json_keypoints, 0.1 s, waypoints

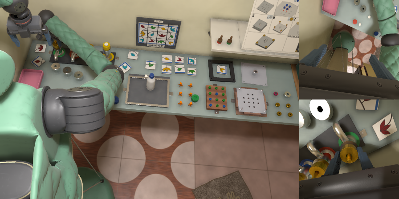R 824 6 894, 0 0 -100, 49 87 0, 42. L 443 -37 1347, 0 0 -100, 0 -100 0, 110. Camera -303 -366 2200, 47 -10 -88, -11 -99 6
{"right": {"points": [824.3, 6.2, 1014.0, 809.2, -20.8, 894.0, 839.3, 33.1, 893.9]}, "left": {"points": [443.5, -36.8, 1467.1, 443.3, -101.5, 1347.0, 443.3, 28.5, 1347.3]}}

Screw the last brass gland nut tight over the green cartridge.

{"right": {"points": [824.7, 6.7, 1014.5, 798.8, 2.2, 894.5, 850.0, 11.0, 894.4]}, "left": {"points": [443.7, -36.8, 1467.0, 443.6, -101.7, 1346.9, 443.6, 28.3, 1347.1]}}
